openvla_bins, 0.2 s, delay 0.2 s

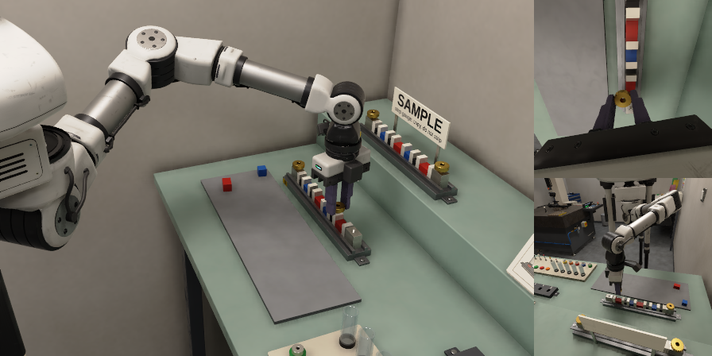R 143 55 1191, 0 85 52, 82 -29 48, 27. Base. Camera 751, 1 -85 -52

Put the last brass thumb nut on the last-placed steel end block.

137 137 122 128 127 128 39 128 128 128
